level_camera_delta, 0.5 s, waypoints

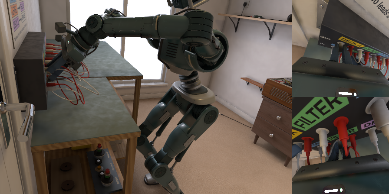R -328 298 761, -56 68 -48, -37 31 87, 12. L -292 227 674, -72 69 -6, -37 -31 88, 12. Base. Camera 448, 4 41 91, 99 -11 0

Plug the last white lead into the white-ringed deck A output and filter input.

R499500500499500500514 L498500500499500503514 B501500500
